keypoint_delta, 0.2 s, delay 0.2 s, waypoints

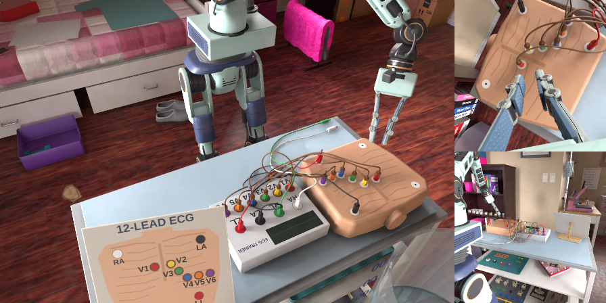R 429 666 759, -15 89 -44, -91 5 41, 21. Base. Camera 860, 0 69 72, 100 0 0

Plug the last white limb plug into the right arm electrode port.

R485495504506515530509514536 B500500500
